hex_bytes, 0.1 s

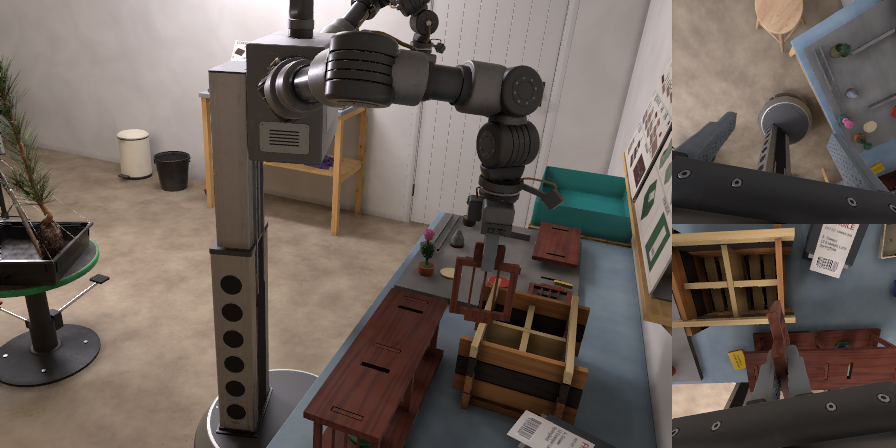R 279 430 843, 0 100 0, -23 0 -97, 10. L 266 308 1749, 0 100 0, 40 0 -92, 110. Base. Camera 732, 2 40 92, 100 -4 0

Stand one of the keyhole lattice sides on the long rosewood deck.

7B1871800800800800FFF800800800800800800000800800800
